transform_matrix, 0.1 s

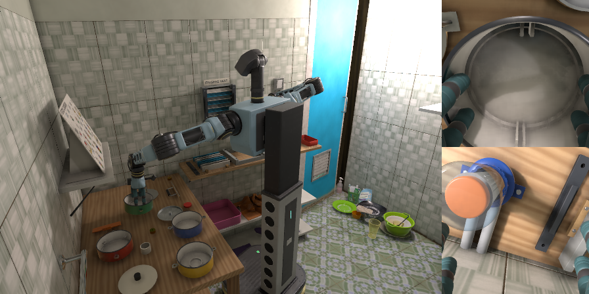R 302 -498 228, 0 0 -100, 0 100 0, 112, tips 18 -66 131, 19 66 131, -19 66 131, -19 -66 131. L 396 530 92, 9 10 -99, -94 34 -5, 96, tips 19 64 132, 19 -48 133, -19 -48 133, -19 62 130. Base. Camera -751 1024 817, 67 -64 -37, -70 -71 -5
right matrix: -1.000 0.000 -0.003 0.302 0.000 1.000 -0.001 -0.498 0.003 -0.001 -1.000 0.228; gripper: 0.112; thumb: 0.018 -0.066 0.131; index: 0.019 0.066 0.131; middle: -0.019 0.066 0.131; ring: -0.019 -0.066 0.131
left matrix: -0.333 -0.939 0.086 0.396 -0.935 0.340 0.103 0.530 -0.126 -0.046 -0.991 0.092; gripper: 0.096; thumb: 0.019 0.064 0.132; index: 0.019 -0.048 0.133; middle: -0.019 -0.048 0.133; ring: -0.019 0.062 0.130
base: 0.000 0.000 0.000

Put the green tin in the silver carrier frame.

right matrix: -1.000 0.000 -0.001 0.302 0.000 1.000 -0.001 -0.499 0.001 -0.001 -1.000 0.228; thumb: 0.019 -0.066 0.131
left matrix: -0.414 -0.899 0.141 0.369 -0.898 0.429 0.099 0.531 -0.150 -0.086 -0.985 0.161; gripper: 0.112; thumb: 0.018 0.074 0.128; index: 0.019 -0.067 0.128; middle: -0.019 -0.067 0.128; ring: -0.019 0.065 0.130
